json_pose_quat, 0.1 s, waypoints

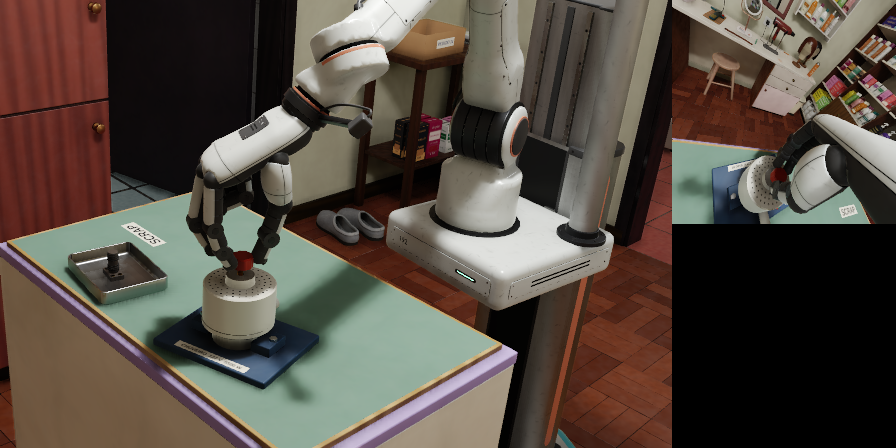R 664 125 152, -1 0 -100, 92 -39 -1, 20, tips 21 43 177, 34 83 178, 9 84 178, -14 60 79, -31 59 72. Base. Camera 1233 981 671, -59 -69 -42, -78 62 8
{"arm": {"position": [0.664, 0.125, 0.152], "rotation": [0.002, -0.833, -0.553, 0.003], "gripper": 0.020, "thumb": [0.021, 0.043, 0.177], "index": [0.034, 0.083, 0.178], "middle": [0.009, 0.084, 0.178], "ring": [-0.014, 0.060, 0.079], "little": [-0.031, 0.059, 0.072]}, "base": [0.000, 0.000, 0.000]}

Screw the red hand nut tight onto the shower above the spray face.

{"arm": {"position": [0.664, 0.126, 0.152], "rotation": [-0.002, -0.837, -0.547, 0.002], "gripper": 0.006, "thumb": [0.024, 0.070, 0.169], "index": [0.031, 0.069, 0.173], "middle": [0.008, 0.072, 0.172], "ring": [-0.014, 0.061, 0.079], "little": [-0.030, 0.059, 0.073]}}
